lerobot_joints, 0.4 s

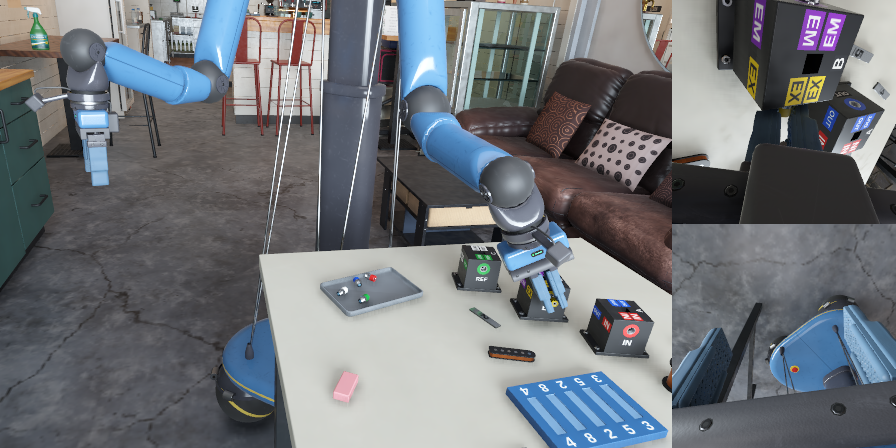R joints 2 16 95 1 -108 -150, 537 -230 148, 5 1 -100, -53 -85 -4, 94. L joints 41 15 74 -29 -81 167, 372 611 53, -21 45 -87, -37 78 50, 11. Torso joints 765. Base. Camera 1153 594 463, -83 -40 -40, -46 89 6
{"right_j1.pos": 2.2, "right_j2.pos": 16.2, "right_j3.pos": 95.0, "right_j4.pos": 0.8, "right_j5.pos": -108.3, "right_j6.pos": -150.0, "right_grip.pos": 100, "left_j1.pos": 41.0, "left_j2.pos": 15.4, "left_j3.pos": 73.7, "left_j4.pos": -29.2, "left_j5.pos": -81.2, "left_j6.pos": 166.9, "left_grip.pos": 12, "t1.pos": 764.9, "forward.pos": 0.0, "left.pos": 0.0, "turn_left.pos": 0.0}

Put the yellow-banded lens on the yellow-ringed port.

{"right_j1.pos": 2.2, "right_j2.pos": 16.1, "right_j3.pos": 95.2, "right_j4.pos": 0.8, "right_j5.pos": -108.3, "right_j6.pos": -150.1, "right_grip.pos": 100, "left_j1.pos": 43.5, "left_j2.pos": 15.5, "left_j3.pos": 75.4, "left_j4.pos": -23.6, "left_j5.pos": -83.2, "left_j6.pos": 163.0, "left_grip.pos": 8, "t1.pos": 764.9, "forward.pos": 0.1, "left.pos": -0.2, "turn_left.pos": 0.0}
